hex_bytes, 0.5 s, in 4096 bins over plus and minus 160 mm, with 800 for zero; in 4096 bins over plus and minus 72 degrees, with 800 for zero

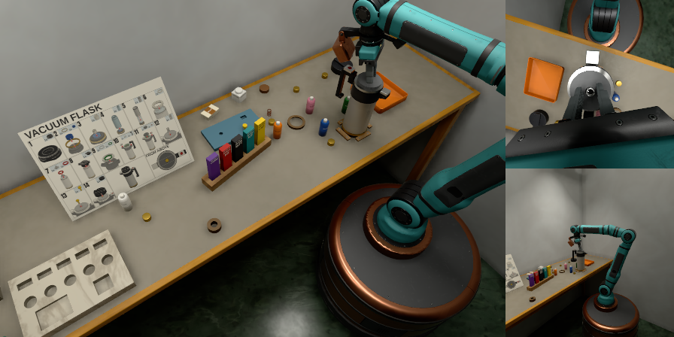R 378 771 936, 22 97 -11, -44 0 -90, 25. Camera 1017, 0 80 60, 100 -1 0

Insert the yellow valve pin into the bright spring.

7D083072F7FB7EF82BC15
